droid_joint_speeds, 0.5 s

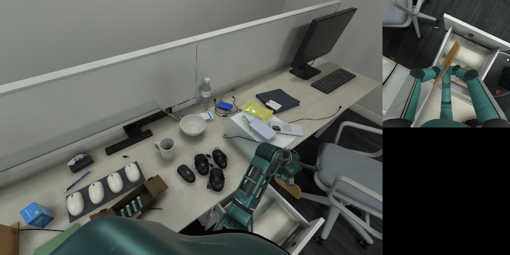R joints -7 19 106 -34 -78 -168, 552 -58 869, 13 -36 -92, -93 29 -25, 1, tips 0 -12 152, 6 4 152, -6 4 151. Torso joints 619. Base. Head 41 49. Camera 89 51 1511, 49 43 -76, 66 -75 0

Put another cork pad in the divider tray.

[0.31, -0.27, -0.33, 0.64, 0.92, 0.08, 1.00, 0.000, 0.000, 0.000, 0.000, 0.000, 0.000, 0.000, 0.000, 0.000, 0.000, 0.000, 0.000, 0.000, 0.00, 0.00]
